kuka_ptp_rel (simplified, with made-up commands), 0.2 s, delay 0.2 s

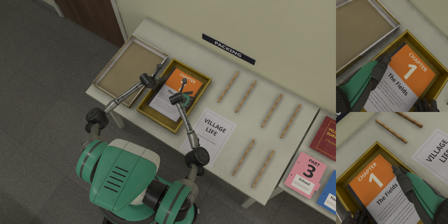R joints 67 -2 -60 59 33 -77 137, 633 106 834, 27 68 -69, 30 -74 -61, 28, tips 56 104 74, 27 145 95, 5 148 108, -17 145 98, -40 124 85. L joints 57 35 -46 77 55 -73 104, 641 168 835, 14 -73 -66, -42 -65 63, 28, tips 56 -104 75, 27 -145 95, 5 -149 107, -18 -145 97, -40 -122 85. Torso joints 232. Base. Camera -48 -356 2639, 29 24 -93, 48 -87 -7

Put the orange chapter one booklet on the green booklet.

R: GRIP(29.8)
R: SET_middle({middle_x -0.5, middle_y 1.6, middle_z -2.1})
L: GRIP(29.0)
L: SET_middle({middle_x 0.4, middle_y -2.0, middle_z -2.1})
